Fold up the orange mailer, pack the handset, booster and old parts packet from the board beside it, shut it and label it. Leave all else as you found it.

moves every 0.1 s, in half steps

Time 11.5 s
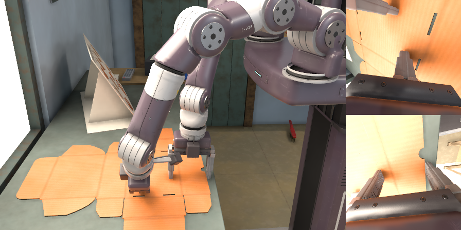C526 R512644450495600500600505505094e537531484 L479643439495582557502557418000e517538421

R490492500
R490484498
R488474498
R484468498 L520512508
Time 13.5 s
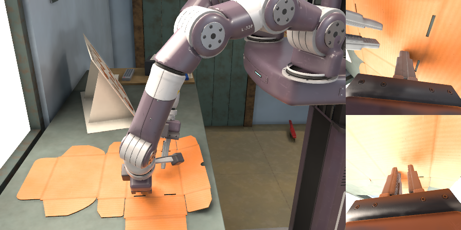C526 R490636449486591462599516502022e528528501 L481644439496582557503557418000e517538421

hold
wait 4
R502496502
hold
hold
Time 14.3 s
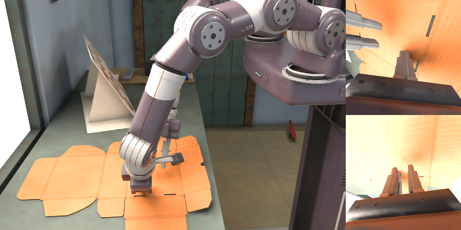C526 R490635449486591462599516502022e528528501 L481644439496582557503557418000e517538421

hold
R534490498516498496528 L512514506
R570482494532496492540 L512516506
R588484498538496490540
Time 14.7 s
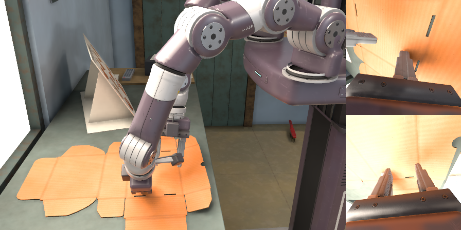C526 R500633448490597476599511506062e530522494 L481644439496582557503557418000e517538421

R588494506540500490540
R576508510536502494532
R560520508526500496500
R534534504514500498500
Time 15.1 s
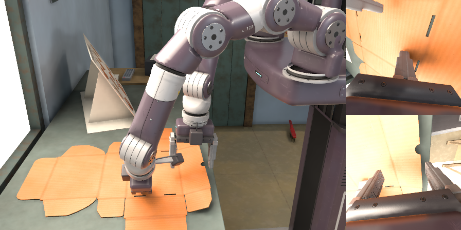C526 R514636450494600499600506507094e538522485 L481644439496582557503558418000e517539421

R512542502
R498534502
R490522500
R488510500
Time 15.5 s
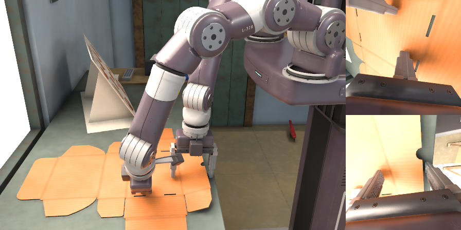C526 R513643449494600500600506507094e538529483 L481644439496582557503558418000e517539421

R488502500
R488494500
R488490500500500500500
R486482500
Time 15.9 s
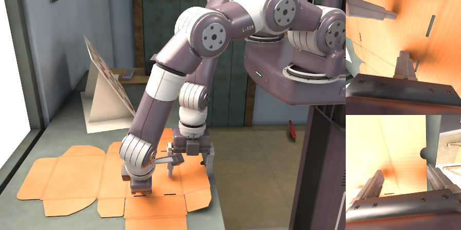C526 R512642449495600500600505507094e536529484 L481644439496582557503558418000e517539421

R480476500
R472472498
R466470498498500502500
R460470498492500504500 L514516506
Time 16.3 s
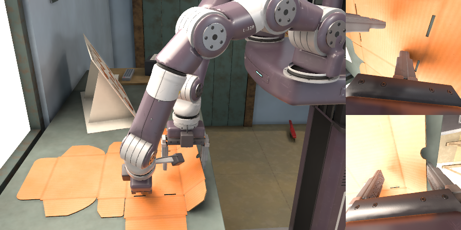C526 R508636449496600500600504507094e535526486 L481644439495582557503557418000e517539421

R456472498484500504481
R458474498478500506500
R464476498476500510467
R474478500476500510500
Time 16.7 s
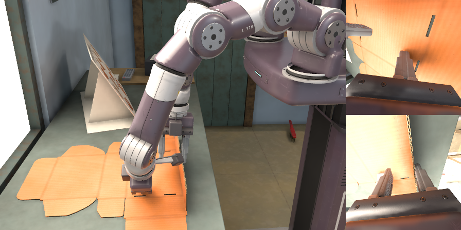C526 R500630448493598483599508507051e531520491 L481644439496582558503558418000e517538421

R476482500476500510479
R472496500478500508500
R470512500478500508492
R470524502482500508500
